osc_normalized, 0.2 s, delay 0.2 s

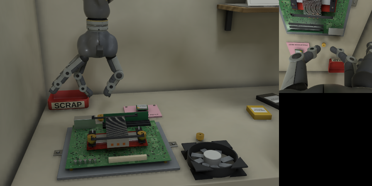R 739 83 117, 4 1 -100, 76 65 4, 30, tips 0 -28 176, 30 124 157, 0 25 178, -30 124 158. Base. Camera 202 707 398, 50 -80 -34, -85 -53 0

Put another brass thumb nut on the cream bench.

[-0.172, 0.254, 0.003, 0.005, 0.013, 0.400, 0.60, 0.000, 0.000, 0.000, 0.000, 0.000, 0.000, 0.000, 0.000, 0.000, 0.000, 0.000, 0.000, 0.000, 0.000, 0.000]
